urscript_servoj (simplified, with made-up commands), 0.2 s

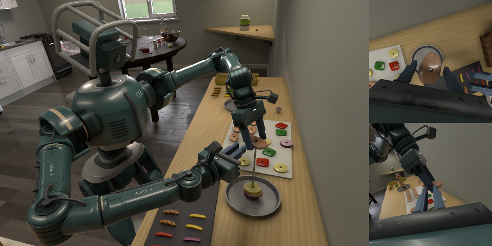R joints 84 34 -90 92 -3 23 -92, 527 60 283, 16 99 -3, 99 -16 0, 14. L joints 114 37 -100 94 -86 79 46, 544 151 260, 34 -6 -94, -18 -98 0, 66. Torso joints 377. Base. Camera 764 -464 704, -56 67 -50, 80 60 -9
right: servoj([1.4744, 0.5997, -1.5692, 1.6002, -0.0521, 0.4098, -1.6141])
right: rq_move(222)
left: servoj([1.9833, 0.6439, -1.7481, 1.6361, -1.4928, 1.3840, 0.8112])
left: rq_move(102)
set_torso([0.377])
set_base([0.000, 0.000, 0.0000])

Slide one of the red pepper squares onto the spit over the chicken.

right: servoj([1.4745, 0.6003, -1.5690, 1.6013, -0.0521, 0.4093, -1.6142])
left: servoj([1.9968, 0.6421, -1.7377, 1.6239, -1.4792, 1.4025, 0.8006])
set_base([0.000, 0.000, 0.0001])
